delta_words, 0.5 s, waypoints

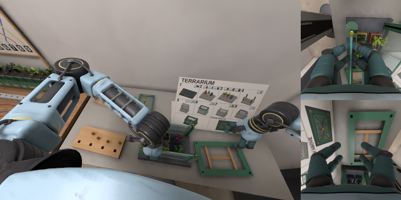R 391 515 165, 0 100 1, -2 1 -100, 46, tips 19 -31 131, 19 31 131, -19 30 131, -19 -30 131. L 11 489 105, 2 100 -2, 13 2 99, 0, tips 19 7 130, 19 -6 130, -19 -6 130, -19 7 131. Base. Head 15 53. Camera 635, 0 80 60, 100 0 0

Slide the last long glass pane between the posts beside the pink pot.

R right 0 close 1t500500500i500500500m500500500r500500500 L down 6 tipaway 0t500501500i500499500m500499500r500501500 B500500500
